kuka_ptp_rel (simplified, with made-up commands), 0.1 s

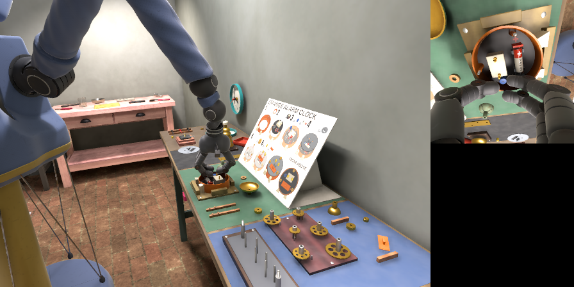R joints 27 133 -92 116 -13 23 -25, 153 -833 843, 23 12 -97, -35 93 4, 8, tips 0 -17 159, 15 17 161, -15 11 159. Torso joints 629. Base. Camera -760 -1134 1281, 90 29 -32, 29 -96 -6

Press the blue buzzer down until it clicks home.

PTP_REL {A1 -0.05, A2 0.19, A3 0.12, A4 0.07, A5 -0.06, A6 0.14, A7 0.03}
GRIP(8.5)
